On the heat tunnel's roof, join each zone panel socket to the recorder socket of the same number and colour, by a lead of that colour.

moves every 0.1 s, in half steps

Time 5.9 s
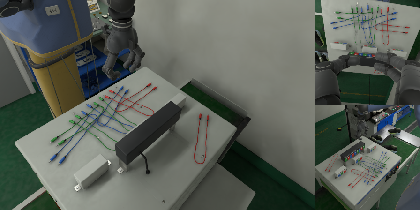C548 R484627396500600500565500576036t500470659i515528660m485528660e371521399

B542542483
B537538485
B531532488
B525526490
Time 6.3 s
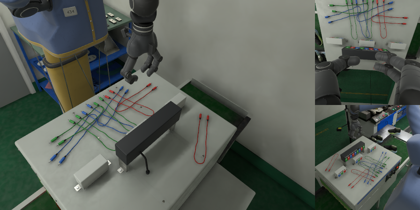C548 R497627393500600500567500574036t500470659i515528660m485528660e385521400

B519519493
B511511496
hold
hold
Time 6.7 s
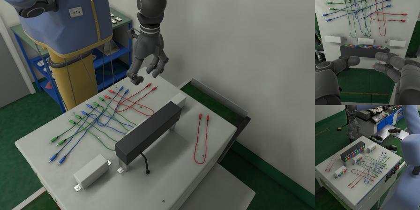C548 R502627392500600501568500573036t500470659i515528660m485528660e390521400

hold
hold
hold
hold
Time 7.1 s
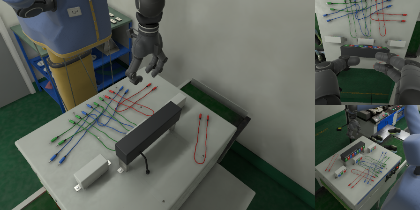C548 R502627392500600500568500573036t500470659i515528660m485528660e392521401

hold
hold
hold
R510508510
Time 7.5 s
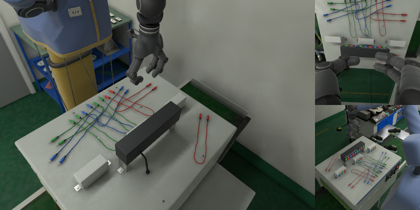C548 R502627392500600500568500573036t500470659i515528660m485528660e391521400

R528524517500498500500
R551546527498488502500
R567560530498474502500
R575572536498460502500e584528512
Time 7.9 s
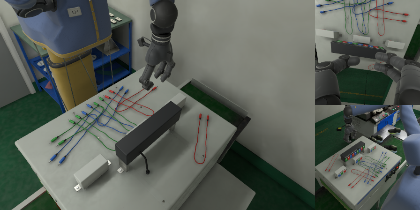C548 R513638396498600500558501581036t500470659i515528660m485528660e403525401

R575572536496452500500e584530514
R573572538494442500500e584548504
R573570538494436498500e584552504
R573574536494430498500e584546514
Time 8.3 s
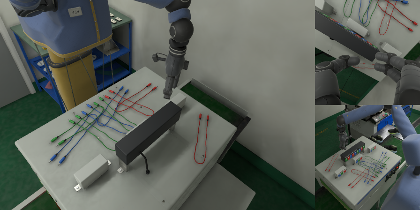C548 R529654403498600496519504598036t500470659i515528660m485528660e421533404

R575572538494426498500e582554512
R577574538494424498500e578556512
R577574538494422498500e575546522
R577572536494424496500e566554514
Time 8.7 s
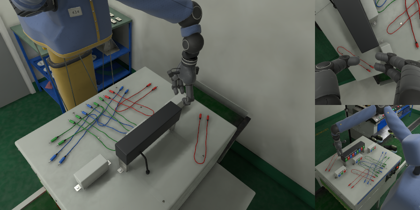C548 R543668409501600493472507596036t500470659i515528660m485528660e438542408

R575572538494424494500e562562508
R573574536496426494500e560560512
R575574536496428494500e558570508
R575574534496432494500e556574509
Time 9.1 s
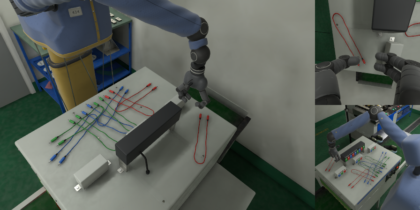C548 R559684417508599492427511567036t500470659i515528660m485528660e451554412

R575574534498438494500e556572515
R571574534498446494500e552580511
R565576532498454494500e550582513
R551570525498468494500
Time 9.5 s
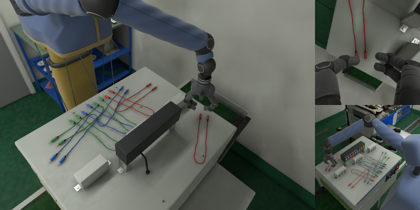C548 R574701423513599496407513533036t500470659i515528660m485528660e462569415

R536558515498482496500
R518540510
R506526506
R500514504500500498500
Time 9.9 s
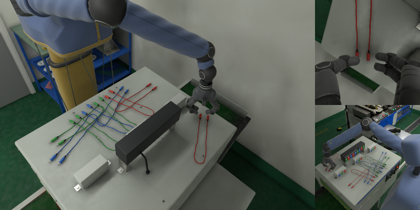C548 R579711425514599496404515525036t500470659i515528660m485528660e467576417

Re502526492
hold
R500498502
hold
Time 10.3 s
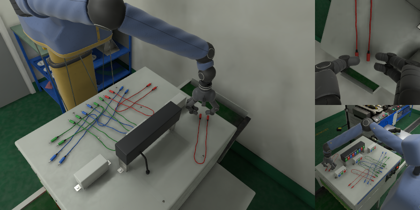C548 R580712425515599496404515525036t500470659i515528660m485528660e467578416

R500498504
R500500504t500505500i500496500m500496500
R502512504i500495500m500495500
R504526502500498500500t500505500i500495500m500495500
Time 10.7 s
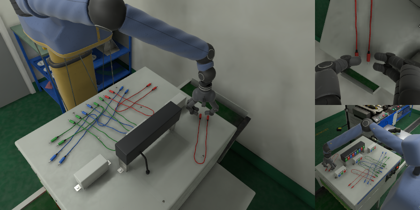C548 R580714425515599496404515525028t500474659i515525660m485525660e467579416

R504536502500496498500t500503500i500495500m500495500
R502538504t500502500i500495500m500495500
R500530504t500503500
R500518504t500503500
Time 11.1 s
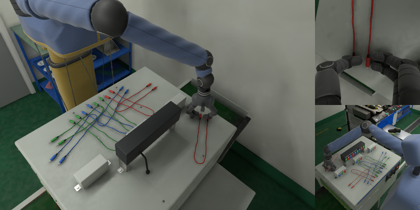C548 R581721425516599497404516523021t500476659i515520660m485520660e468585416

R500508504t500501499
R500502504t500504497i500495498m500495498e504522498
Rt500501499i500499499m500499499e504520498
Rt500504499i500497499m500497499
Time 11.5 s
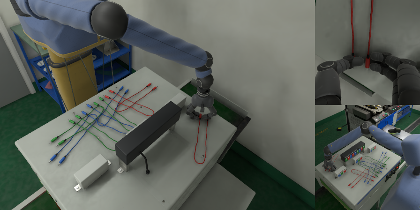C548 R581722425516599497404516523015t500480657i515517659m485517659e468587415

Rt500500501i500502501m500502501
hold
Rt500499501
R498498502t500499501
R498500502
R498502502
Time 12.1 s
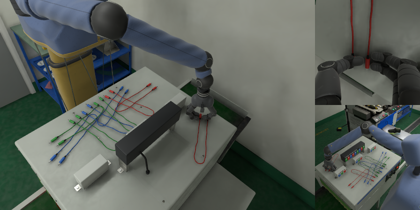C548 R580722425516599497404516523016t500480659i515518660m485518660e468587415

R500502504
R500498504
Ri500501501m500501501
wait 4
R500498502t500505500i500495500m500495500
hold
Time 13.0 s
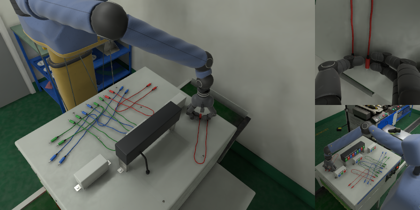C548 R581722425516599497404516523012t500482659i515517660m485517660e468587415

Rt500505500i500495500m500495500
Rt500504500i500495500m500495500
Ri500495500m500495500
Rt500498500i500495500m500501500
